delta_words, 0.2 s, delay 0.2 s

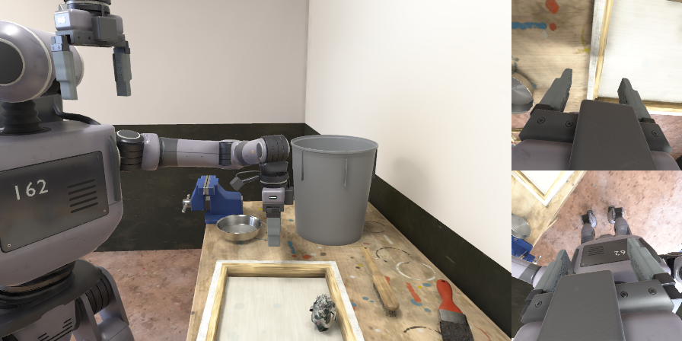R -270 33 631, 0 100 0, -53 0 -85, 94. L 45 381 801, 3 100 -3, -9 -3 -100, 76. Camera 494, 0 27 96, 100 0 0

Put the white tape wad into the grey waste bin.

R right 0 tipaway 0 L right 41 up 4 near 97 tipnear 2 tipright 2
